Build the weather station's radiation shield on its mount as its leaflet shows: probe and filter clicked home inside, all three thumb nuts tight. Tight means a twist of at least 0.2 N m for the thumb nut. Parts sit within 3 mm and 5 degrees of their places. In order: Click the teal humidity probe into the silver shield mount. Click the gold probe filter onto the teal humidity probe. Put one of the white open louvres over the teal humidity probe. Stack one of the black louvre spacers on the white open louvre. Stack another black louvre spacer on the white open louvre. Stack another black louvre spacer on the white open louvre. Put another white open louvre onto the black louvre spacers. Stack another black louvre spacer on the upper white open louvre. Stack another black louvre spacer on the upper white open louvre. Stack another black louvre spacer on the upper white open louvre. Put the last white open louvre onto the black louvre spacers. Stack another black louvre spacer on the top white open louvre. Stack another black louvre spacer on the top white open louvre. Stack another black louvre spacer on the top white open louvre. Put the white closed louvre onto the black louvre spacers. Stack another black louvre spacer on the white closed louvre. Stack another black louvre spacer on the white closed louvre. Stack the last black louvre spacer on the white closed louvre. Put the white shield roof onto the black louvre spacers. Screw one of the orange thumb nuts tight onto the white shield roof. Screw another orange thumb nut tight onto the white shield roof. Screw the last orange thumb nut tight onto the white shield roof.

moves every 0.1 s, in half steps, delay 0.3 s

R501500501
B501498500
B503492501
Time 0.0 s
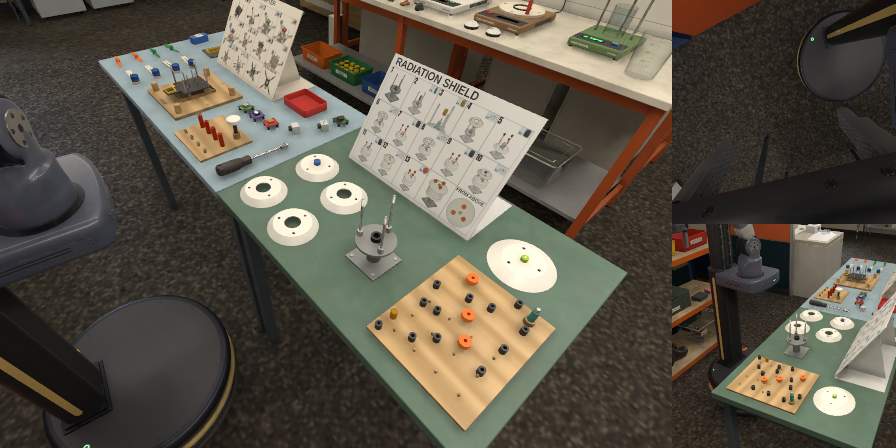C546 R376576285500600499446501584110e358497365

B507484503
B510476504
B513469505
B516462506
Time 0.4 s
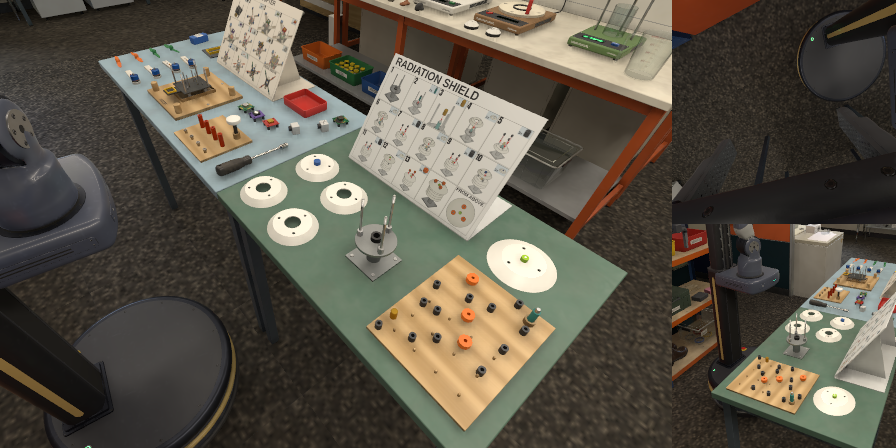C546 R378576284501600499446501584110e359497364

B519455507
B521449508
B523445509
B524442509
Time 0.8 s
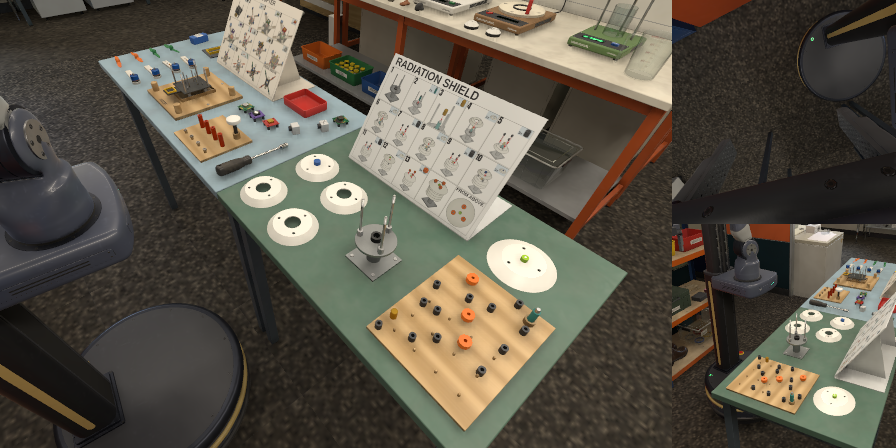C546 R393576276501600499444501583110e371497357

B526438510
B527435510
B527435510
B527436510
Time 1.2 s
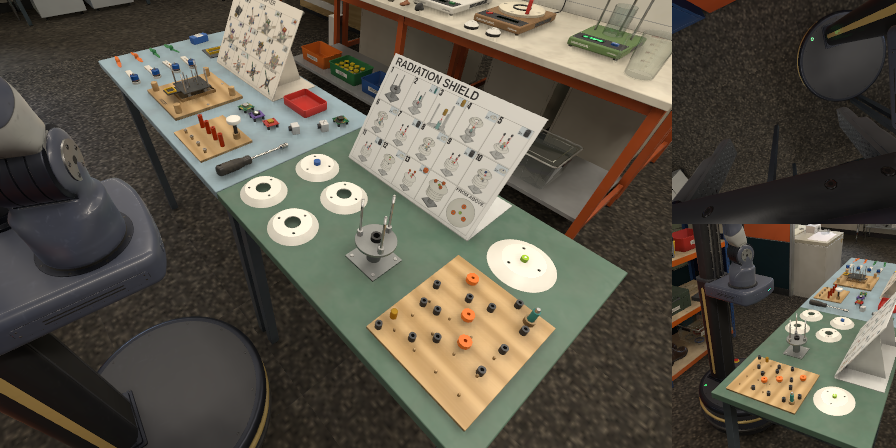C546 R417576263501600499442501581110e392497343

B527437510
B526438510
B525442509
B523446509
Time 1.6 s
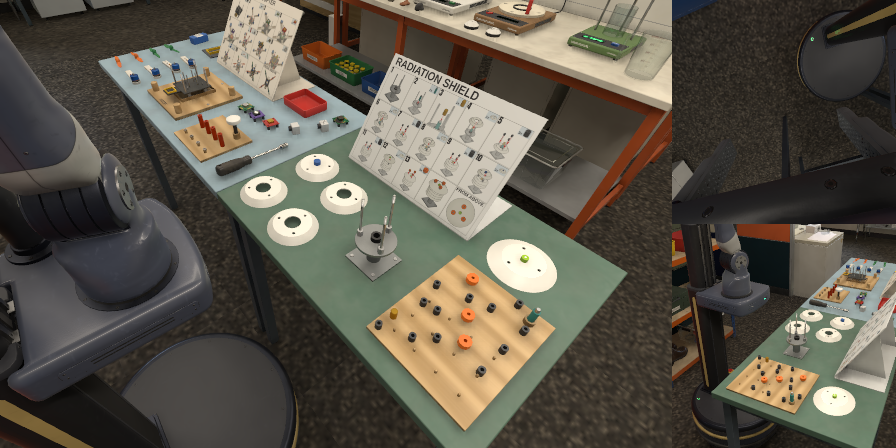C546 R446577248501600500439501580110e419497327

B520451508
B518456507
B516462506
B513469505
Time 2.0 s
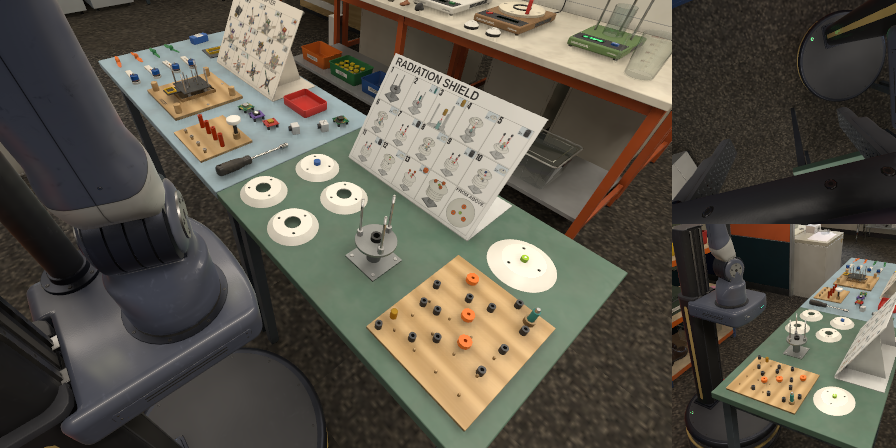C546 R473577235500600500437501578110e443497314

R497498503 B510476503
B507484502
B503492501
hold
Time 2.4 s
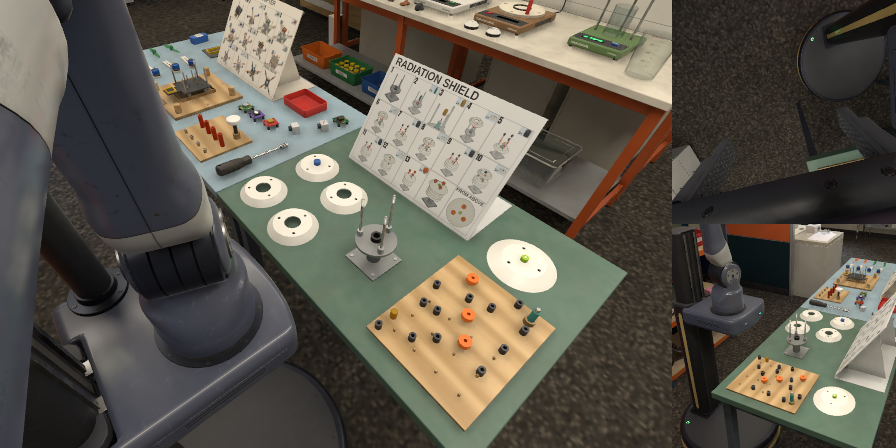C546 R489577228500600500436500577110e459497306

hold
hold
hold
R514506515500500500460
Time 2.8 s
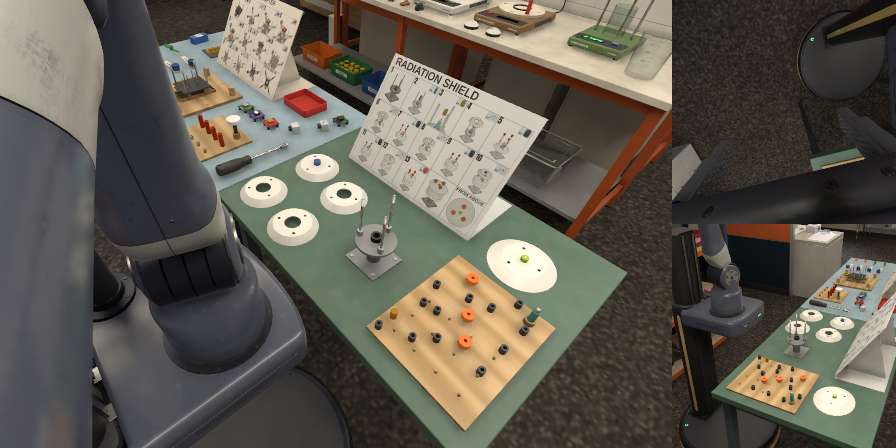C546 R492576227501600500436501577110e464497304

R526514531500500500460
R545522551500500500460
R560530567500500500460
R568534576500500500460
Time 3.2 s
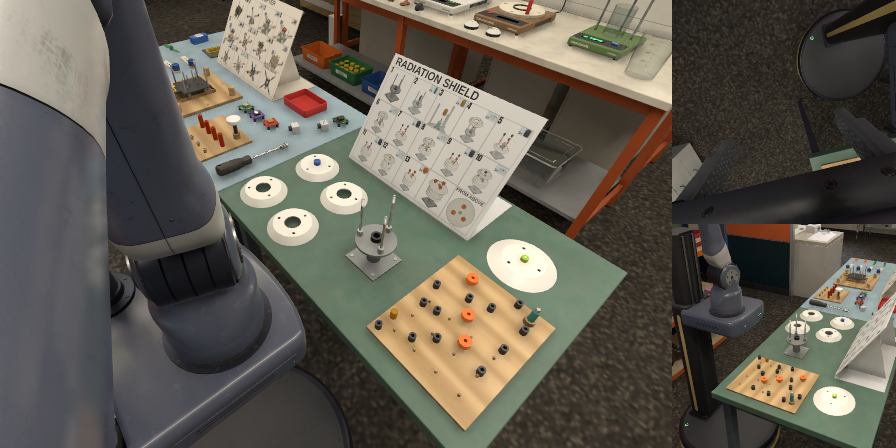C546 R493577229501600500436501577100e464497304

R568534576500500500460
R567534574500500500460
R568536576500500500468
R570536577
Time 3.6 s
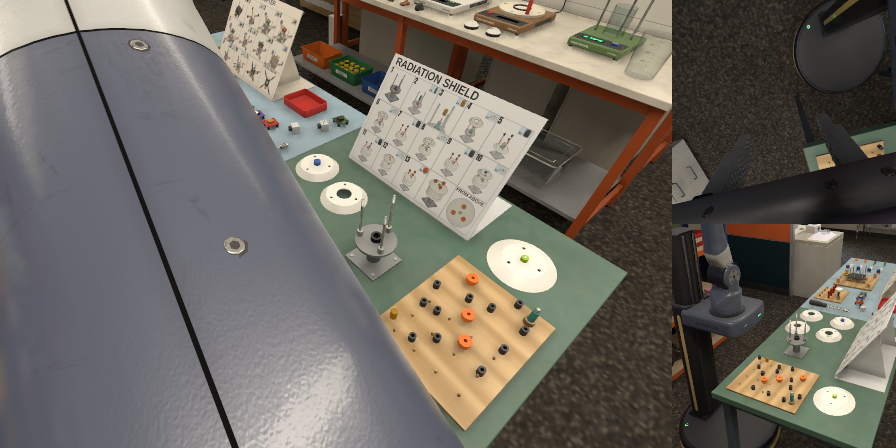C546 R506584243500600500436500577064e464496309

R568536576
R568536576
R567534574
R568536576
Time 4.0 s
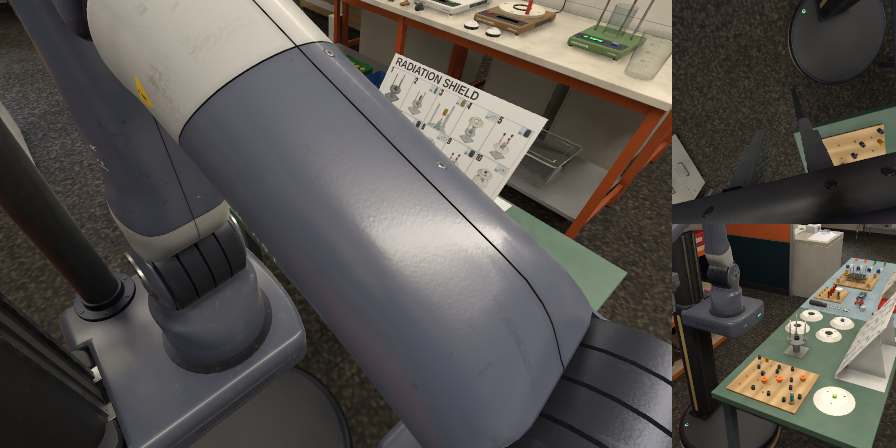C546 R521592259500600499436500577029e467496312

R567536574
R567536574
R570534575
R570536575
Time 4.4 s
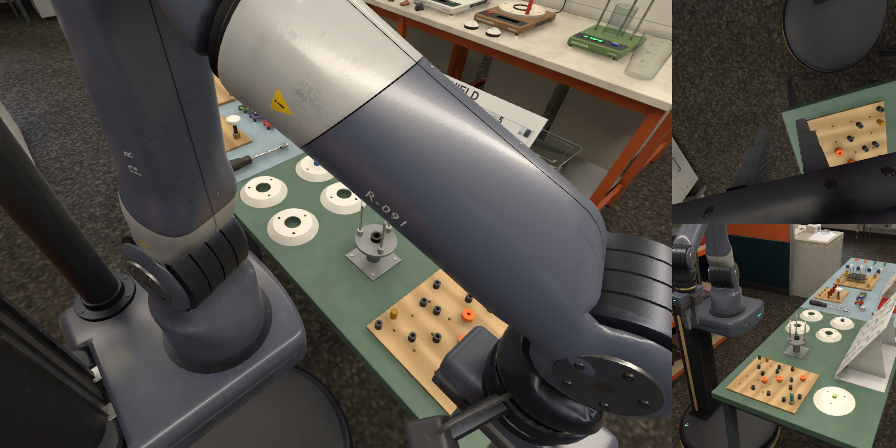C546 R536600275500600499436500577028e473497312

R570536575
R570536575
R567534574
R567536574
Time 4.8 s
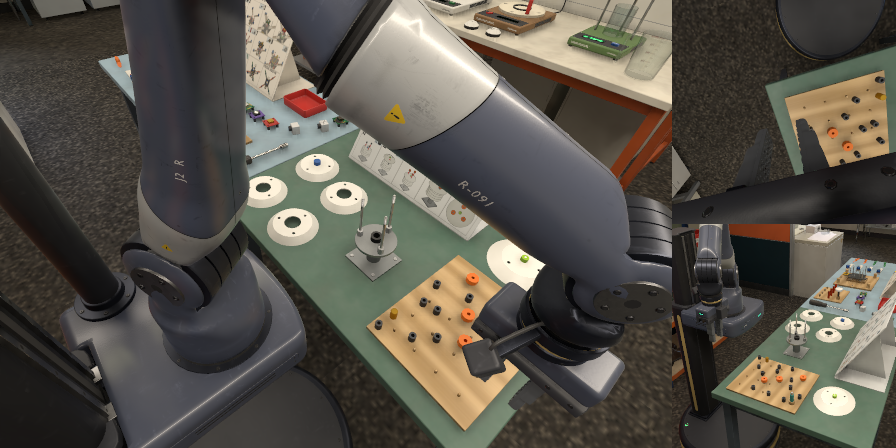C546 R551608292499600499436500577028e485500313

R568536573
R568536573
R568536573
R567534572
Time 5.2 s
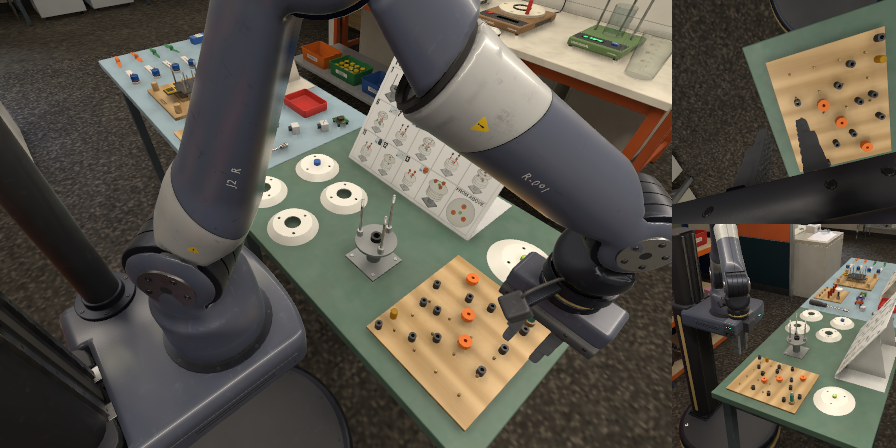C546 R566616308500600500436500577028e498505316

R567536574
R567538574
R563542570
R549554555
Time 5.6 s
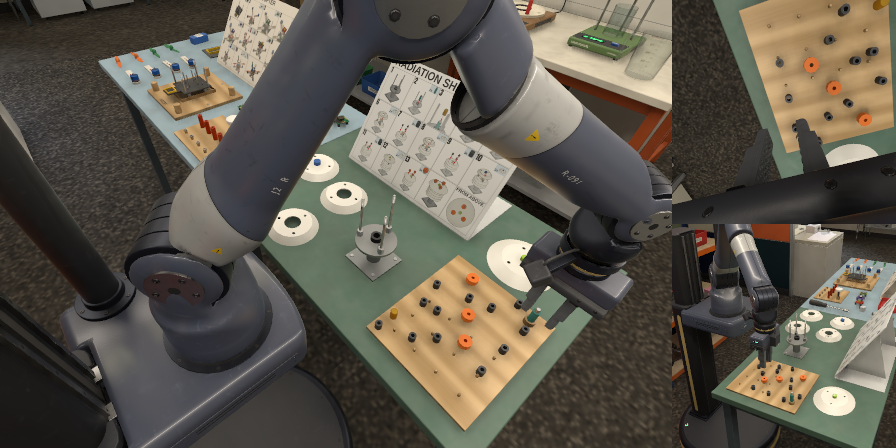C546 R581624324500600500436500577028e512514323

R533562535
R516552518
R505534506
R500514500
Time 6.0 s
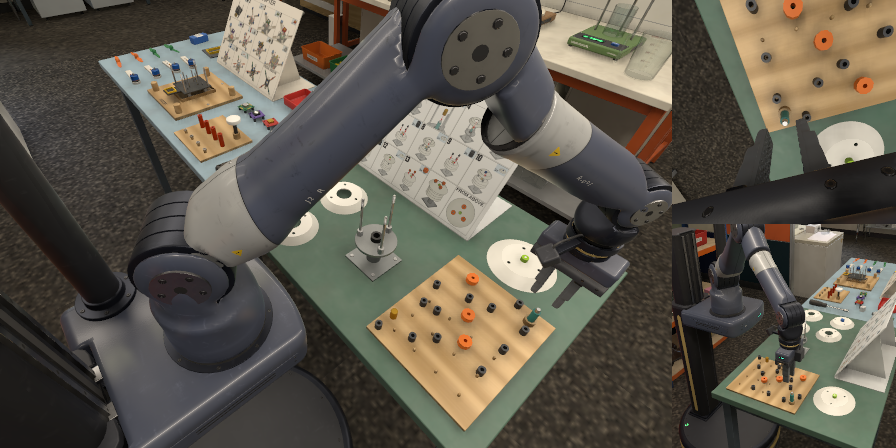C546 R593634338499600500436500577028e524526330

hold
R497498497500502500500
hold
hold
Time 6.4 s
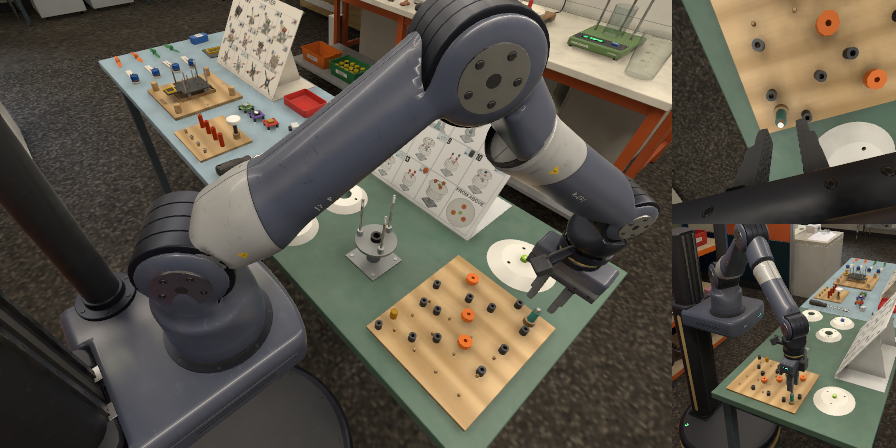C546 R595641339500600500436500577028e529531332

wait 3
R497496500
hold
R497498500
hold
hold
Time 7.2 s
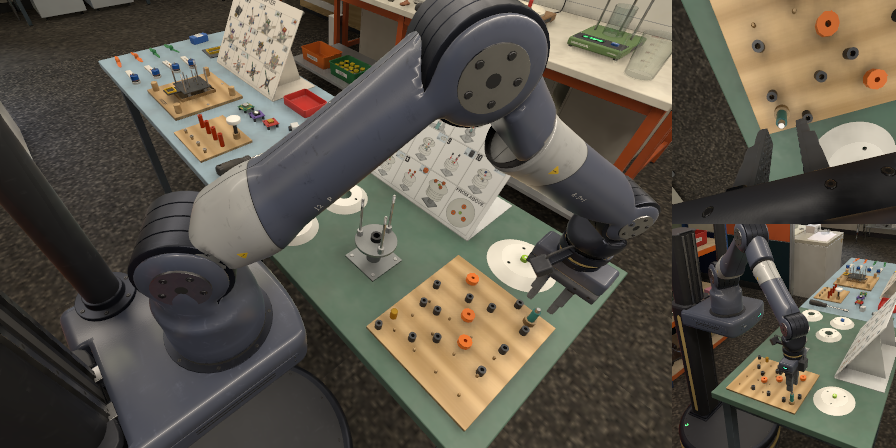C546 R595641339500600500437500577028e529531331

R501512499
R504526496
R503534494
R500538497
R500532500
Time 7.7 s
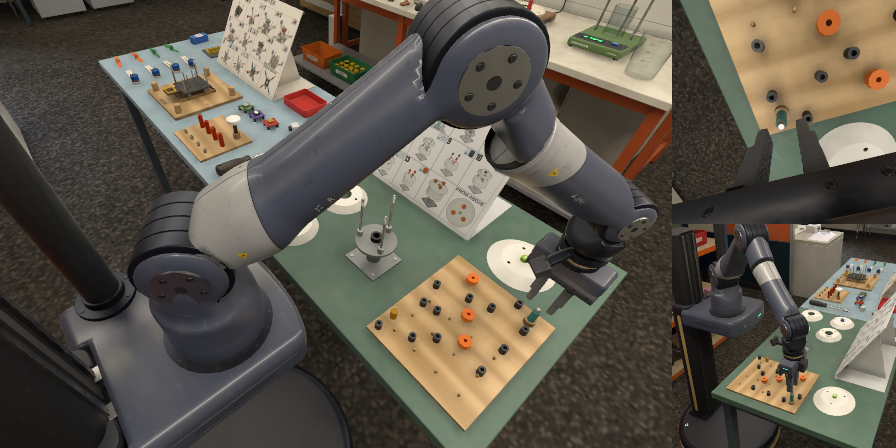C546 R595643339500600500437500577028e529532331

R497524500
R499510499
R499504499
hold
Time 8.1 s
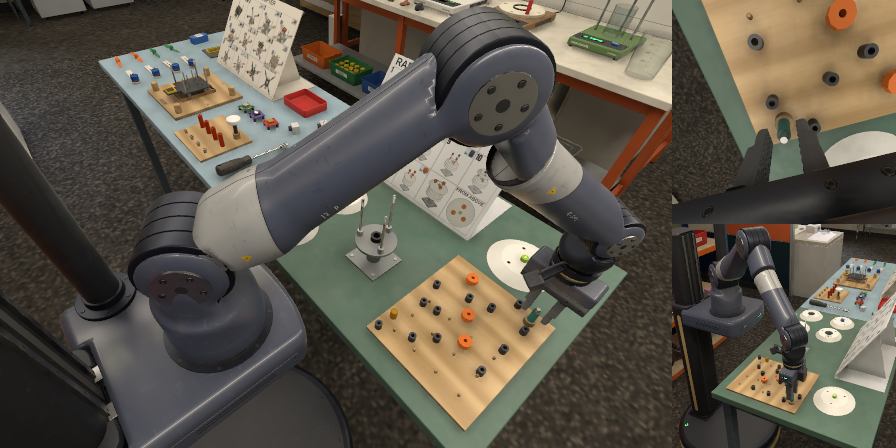C546 R596650339499600500437500577028e532536332

R497498500500500500472
hold
hold
hold
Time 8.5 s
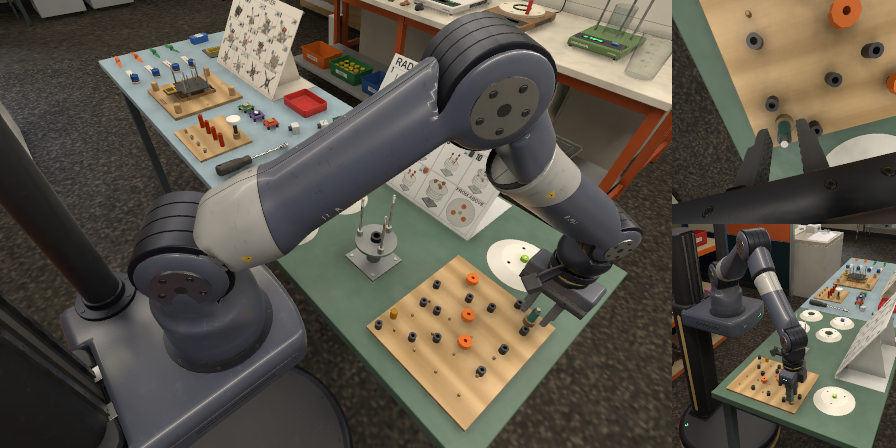C546 R596651339500600500437500577027e533537332

hold
hold
R500482500
R496462501
R481440509
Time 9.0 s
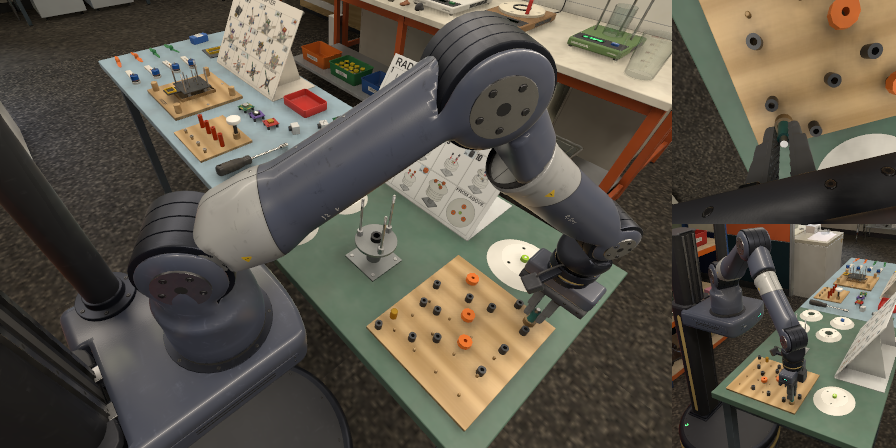C546 R596651339500600500437500577013e533537332

R461428520
R437428532
R419440543
R412444547
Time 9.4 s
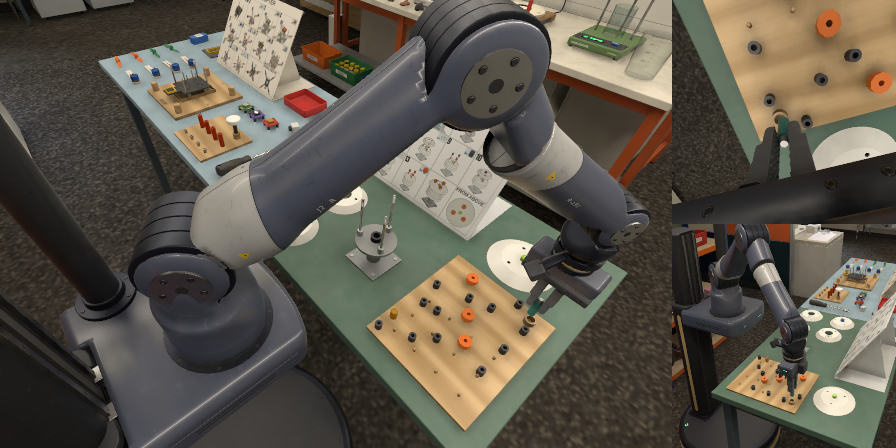C546 R593642340500600500437500577013e530532332

R412444547
R415446544
R414446545
R412446547500500500500
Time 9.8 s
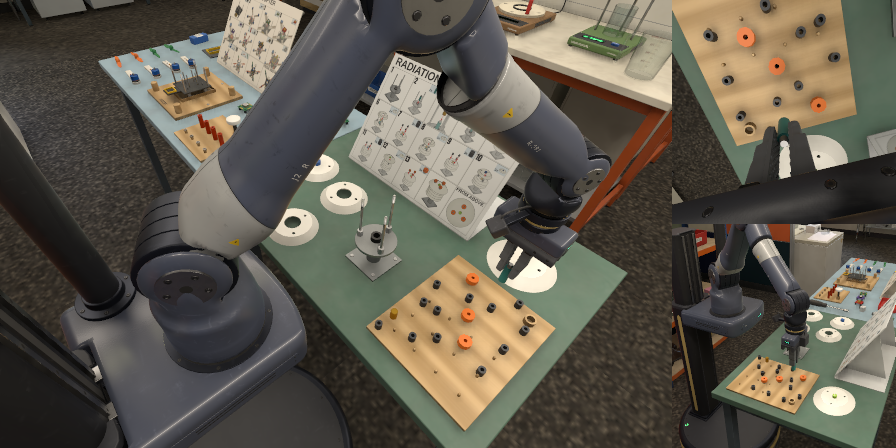C546 R576629349500600500437500577013e515518335

R414446545
R412448547
R411454548
R408468548
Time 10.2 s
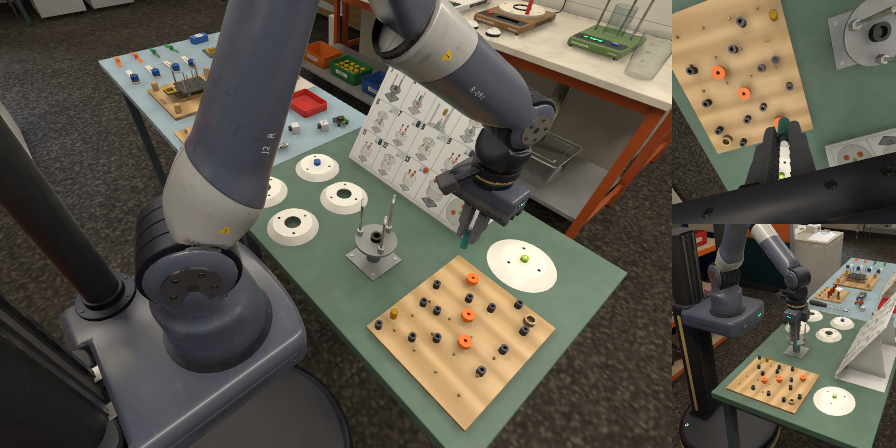C546 R558617360501600500437501577013e499507337

R404480549
R406494549
R415512544
R444544528
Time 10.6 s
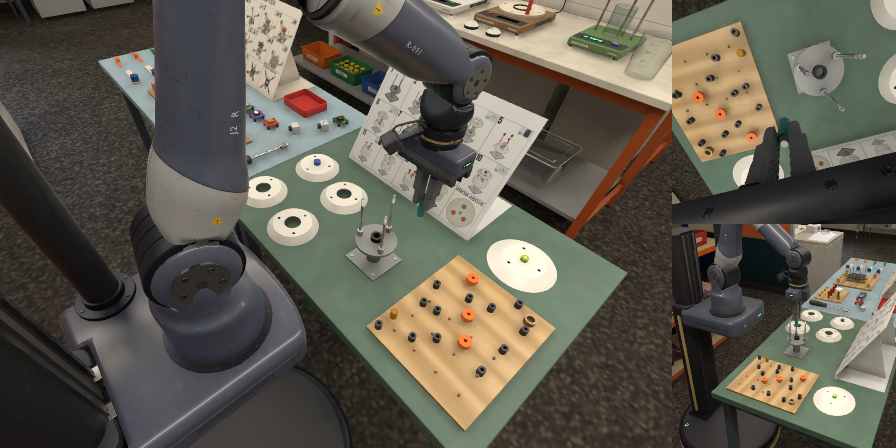C546 R538609371501600500437501577013e482500337

R476574512
R494586503
R500582500
R501560499
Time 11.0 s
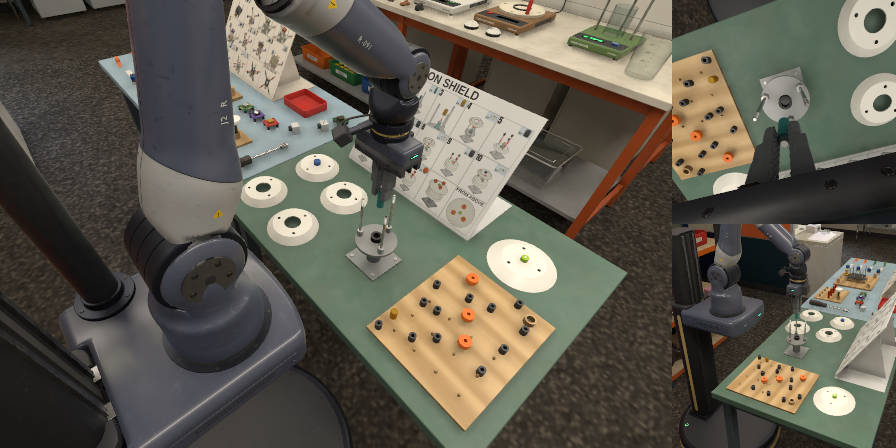C546 R523615378500600500436500577013e475498338

R500536497
R499516499
R499506499
hold
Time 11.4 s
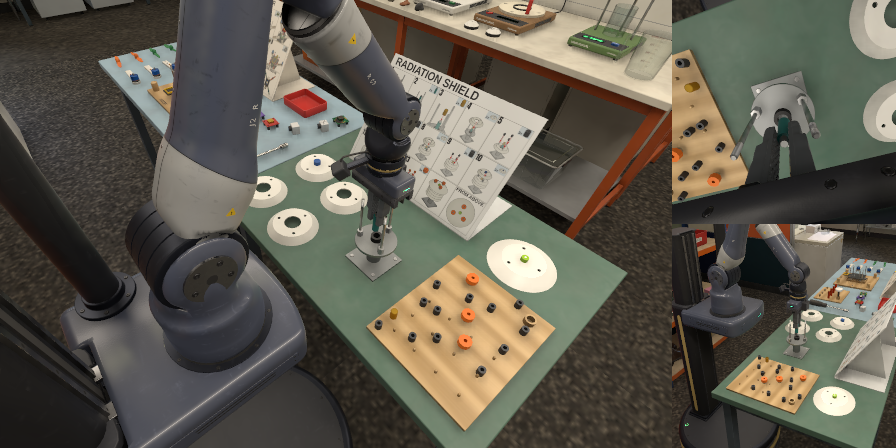C546 R523630379500600500437500577013e485503347

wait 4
R501500499
hold
hold
R501498499
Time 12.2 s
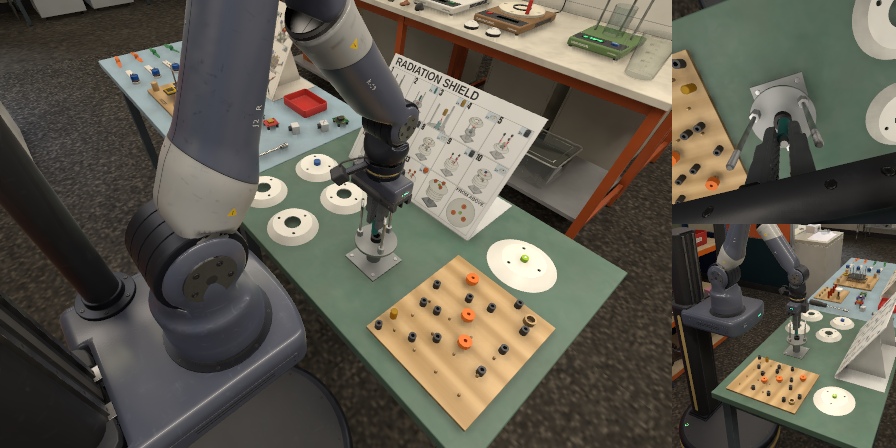C546 R522632379500600500437500577013e486504348

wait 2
R501506499
R506512500
R506514500
R501510499
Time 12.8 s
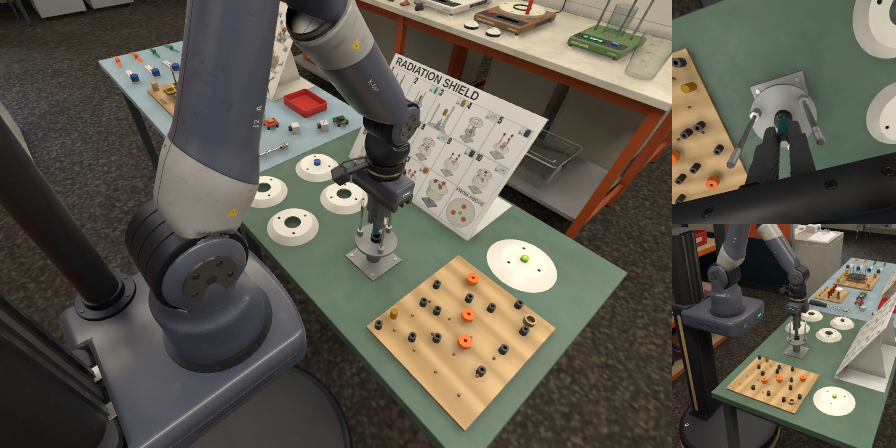C546 R523632379500600500437500577013e487504348

R500506497
hold
hold
hold
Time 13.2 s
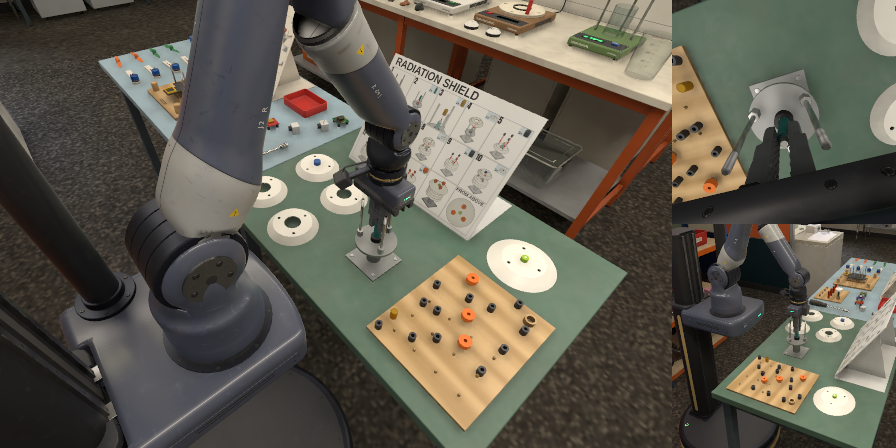C546 R524635379500600500437500577013e489505350

R499506499
R499514499
R499516499
R499516499
R499518499
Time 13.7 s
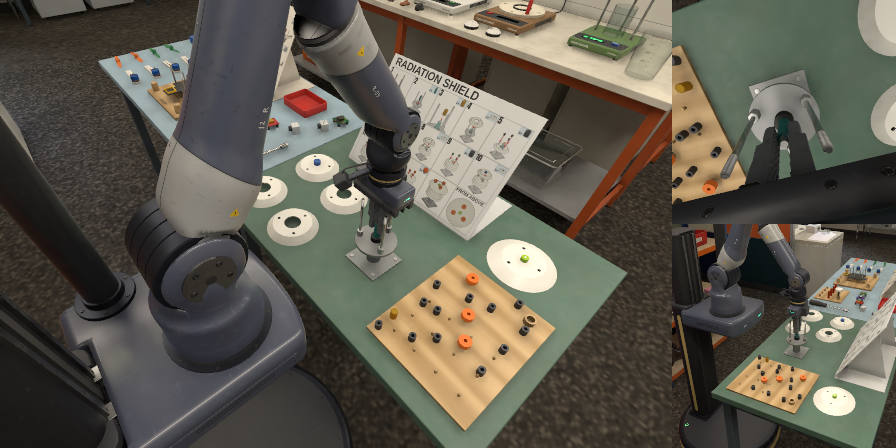C546 R524636379500600500437500577013e489506350

R499518499
R499512499
hold
hold
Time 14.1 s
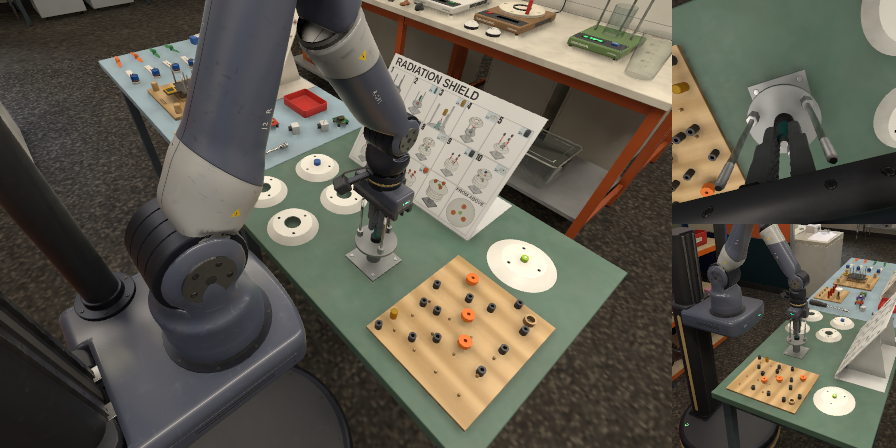C546 R524637379500600500437500577013e491507351

R499508499
R499504499
R499500499
R499498499
R499496499
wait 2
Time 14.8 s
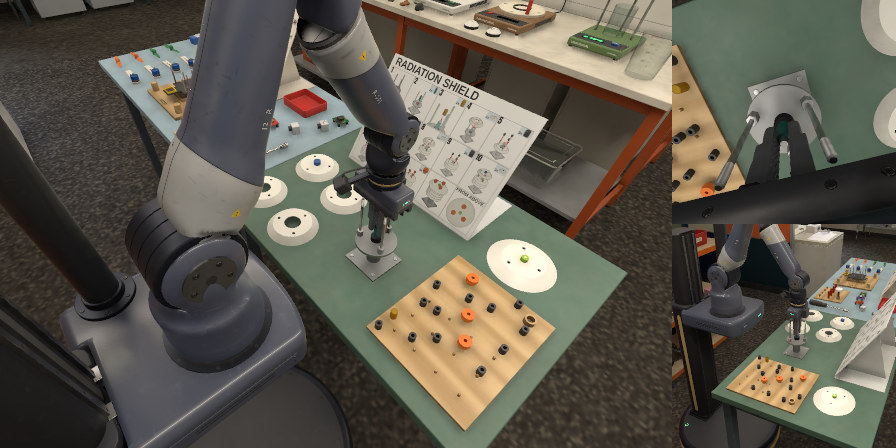C546 R524637379500600500437500577013e490507351

R499498499
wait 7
R499500499500500500510
hold
hold
hold
hold
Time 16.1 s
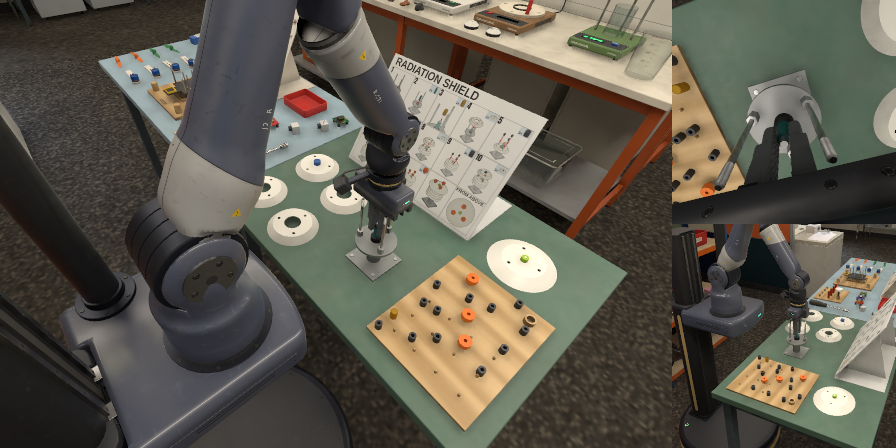C546 R524637379500600500437500577018e490507351

hold
R501480499
R501458499
R499432499
R500412497500500500503
R503404486
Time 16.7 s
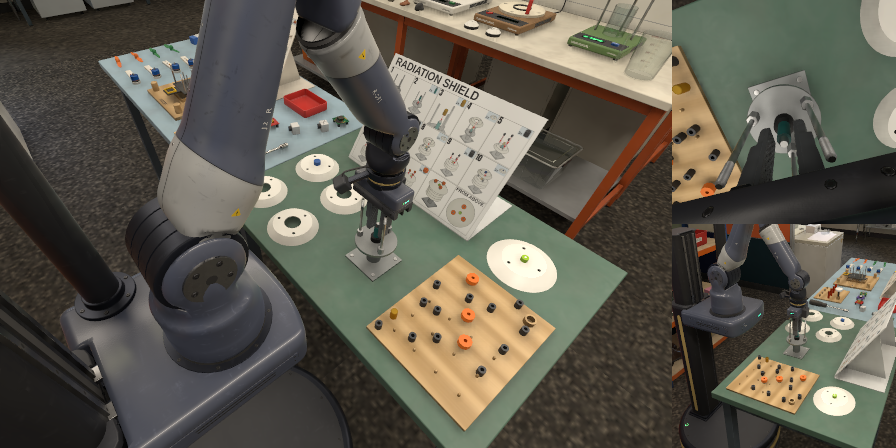C546 R524636379500600500437500577023e489506350

R507416469
R512450440
R519482411
R519512403
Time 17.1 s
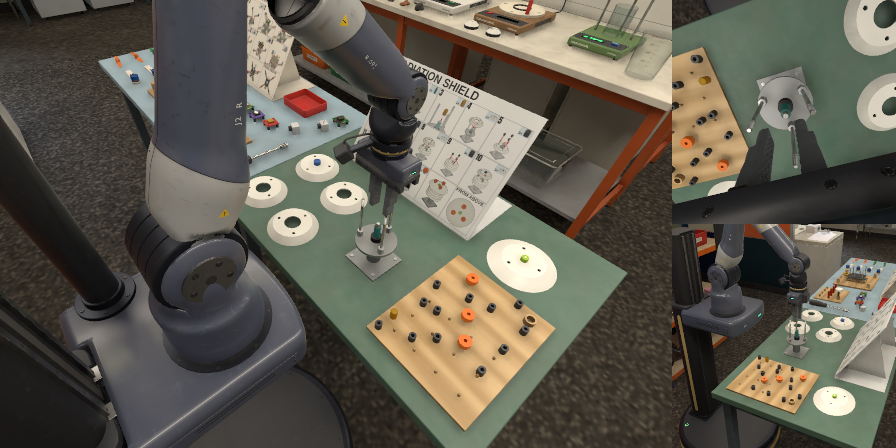C546 R524618378500600500437500577026e478500340

R519530409
R517556421
R512576437
R507588449
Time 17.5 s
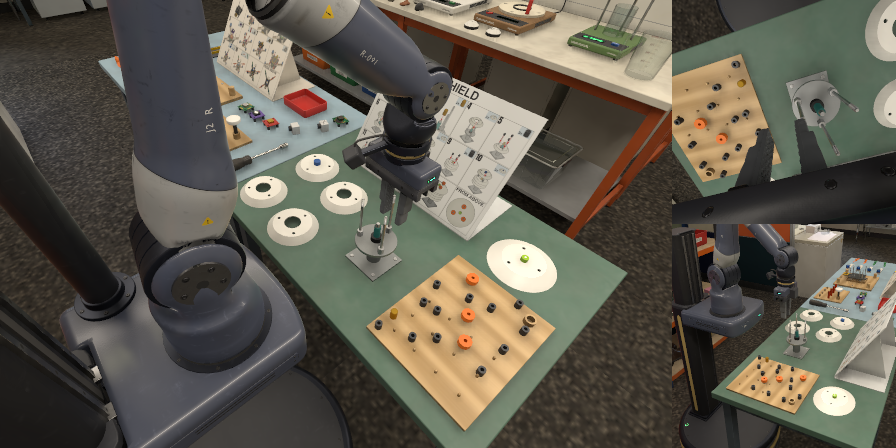C546 R527613361500600500437500577026e473497331

R506592459
R504590466
R504576475500500500500
R502554485
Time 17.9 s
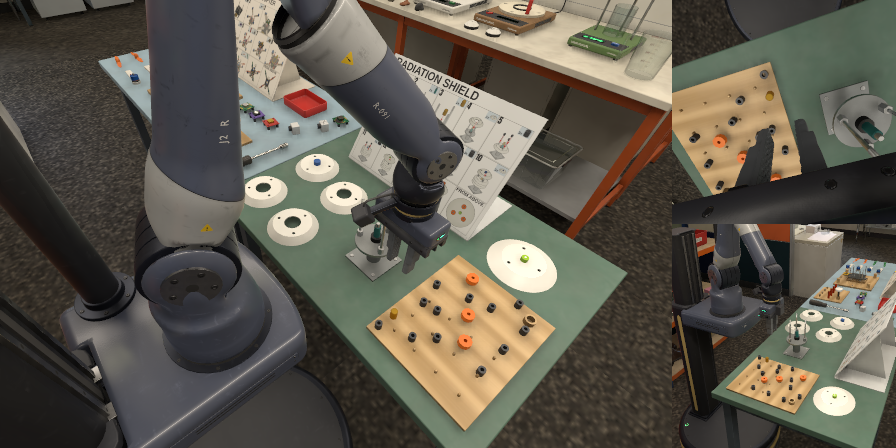C546 R530627347500600500437500577026e484500332

R500532494
R499516499
hold
hold
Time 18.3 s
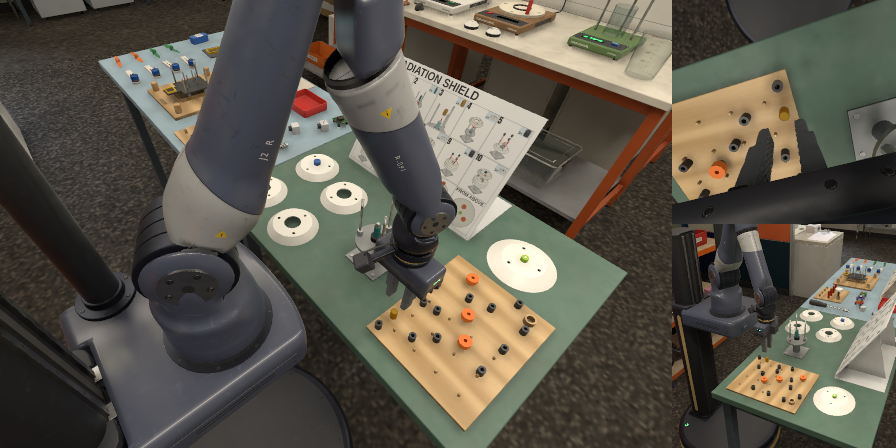C546 R531644341500600500437500577026e501507334

R499512501
R499526501
R500534500
R499536499
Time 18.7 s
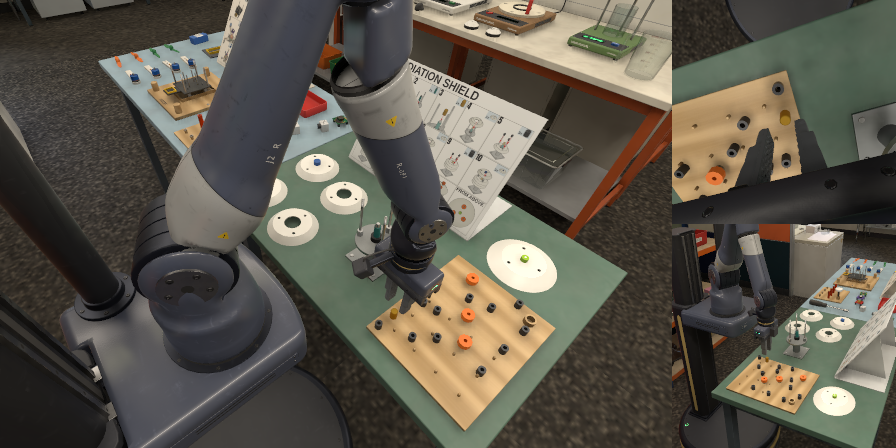C546 R531646341500600500437500577026e503509334

R499532499
R500522500
R500510500
hold
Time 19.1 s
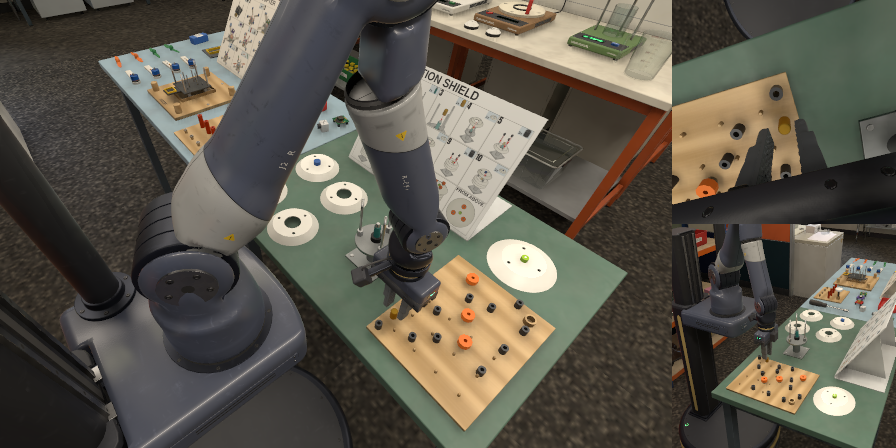C546 R531653341500600500437500577026e510513336

R499500499
R499500499500498500474
hold
R500498500500500500500
hold
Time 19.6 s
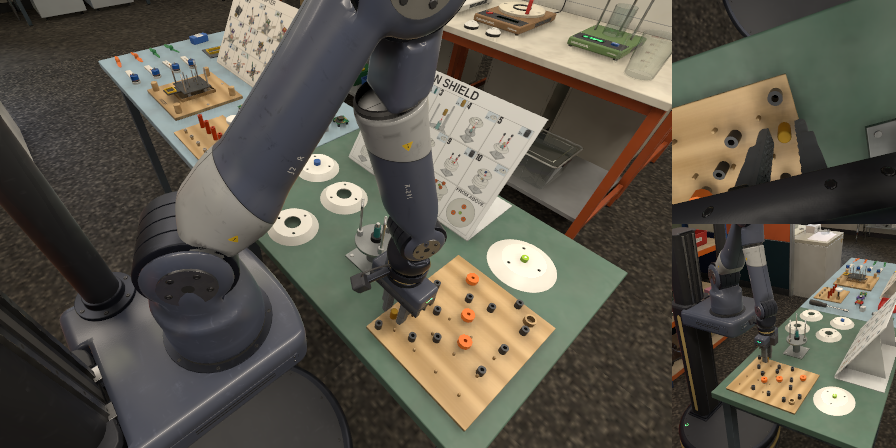C546 R531656341500600500437500577026e512516337

hold
R499500499
hold
hold
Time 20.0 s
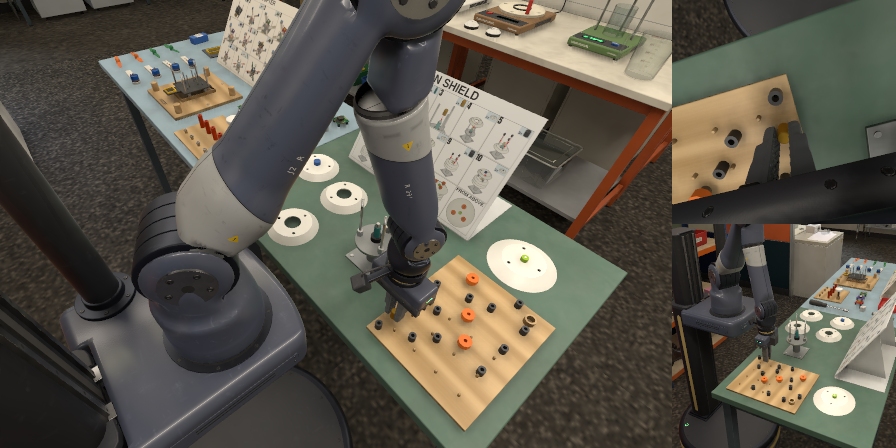C546 R531656341500600500436500577012e512516337

hold
R500484500
R500466500
R498440504
R498420513
R495408527
R492408535
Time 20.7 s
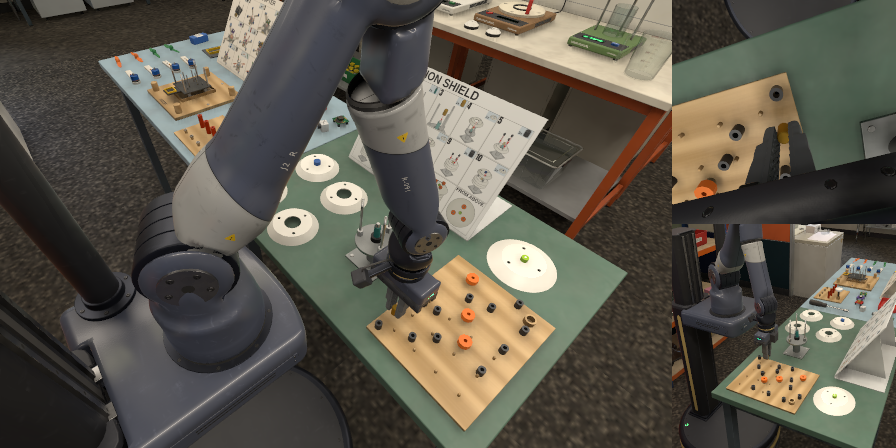C546 R531651342500600500436500577012e509513336

R493406539
R493408542
R491416552
R488424566
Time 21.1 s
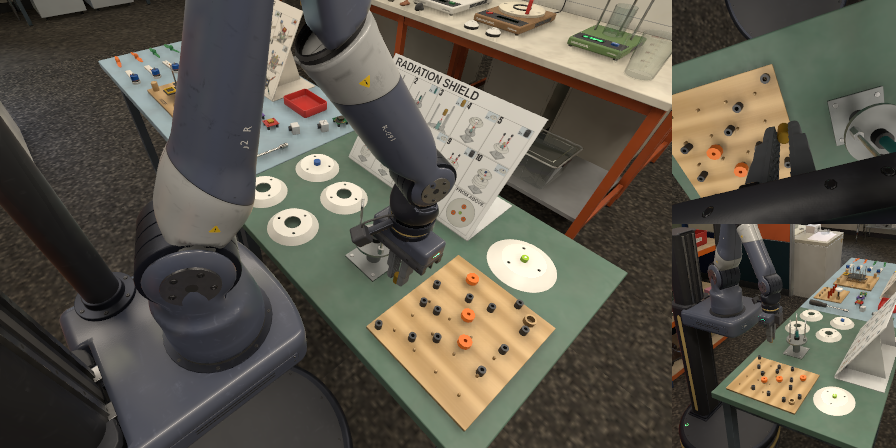C546 R530631348500600500436500577012e490502334

R485450580
R483478590
R483504590
R485526577
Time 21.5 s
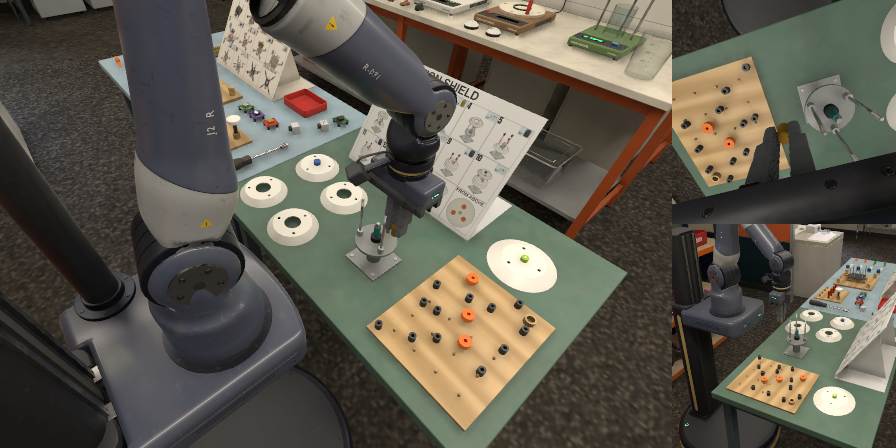C546 R527614360500600500436500577012e474497332

R491550544
R498566513
R500556500
R500534497
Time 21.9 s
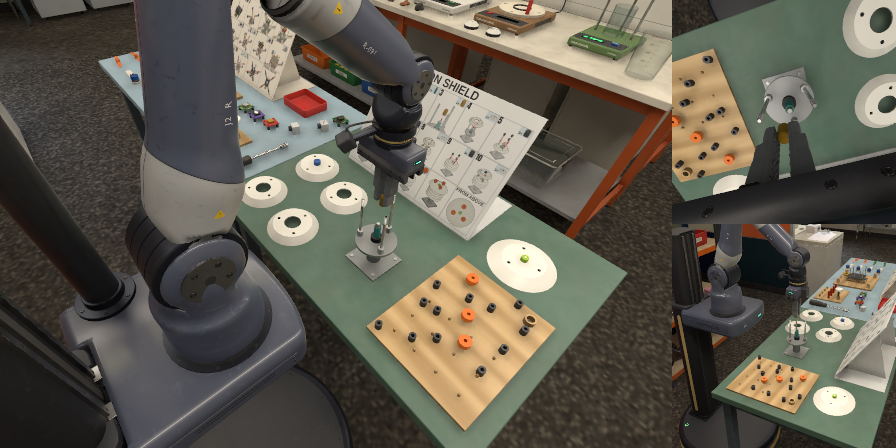C546 R524616378500600500436500577012e476499338

R499516499
hold
hold
hold
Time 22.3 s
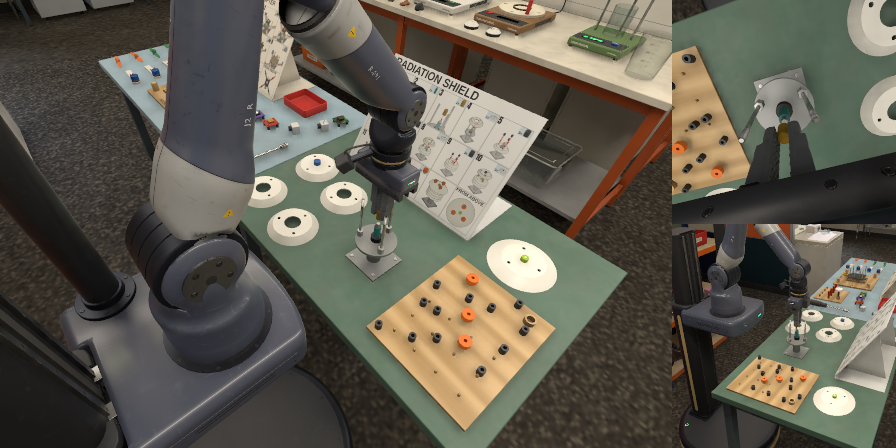C546 R524626379500600500436500577012e483502345

R500508497
R500514497
R500514500
R500510500
R499508499
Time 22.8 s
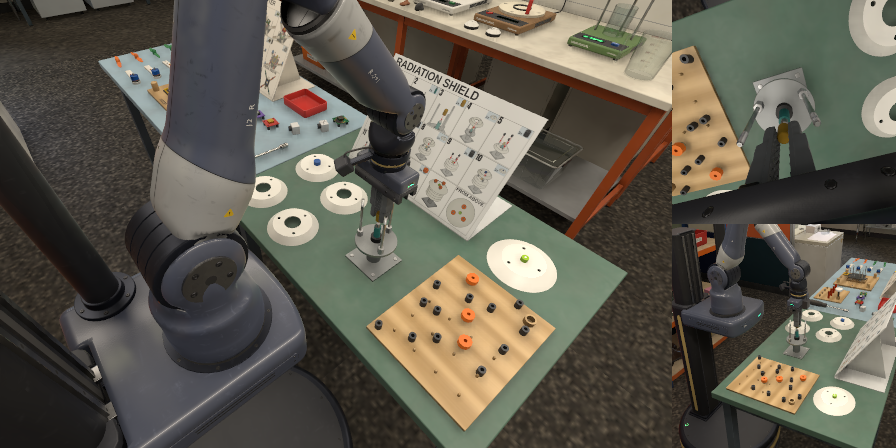C546 R524628379500600500436500577012e484502345

R500508497
hold
hold
hold
